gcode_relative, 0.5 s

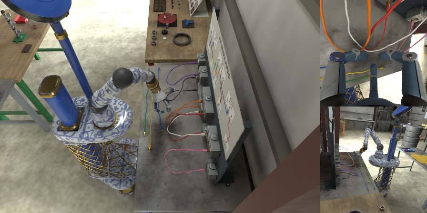R 460 49 164, 42 -46 -78, -37 -87 31, 27, tips 0 -21 133, 19 10 133, -19 11 133. Base. Camera 475 -745 1305, -4 59 -81, 100 3 -3

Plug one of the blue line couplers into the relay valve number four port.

G91 G1 X-32.7 Y-22.8 Z-84.3 A9.3 B7.8 C-25.4 S26.6
